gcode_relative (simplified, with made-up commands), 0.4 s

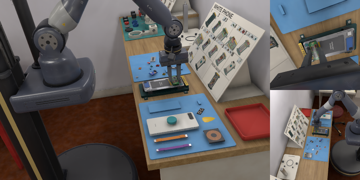R 513 -1 47, 1 0 -100, -100 -1 -1, 24. Base. Camera 316 -914 593, 2 85 -53, 99 -10 -12

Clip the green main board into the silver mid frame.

G91 G1 X0.0 Y0.4 Z-7.0 A0.0 B0.0 C0.0 S18.1
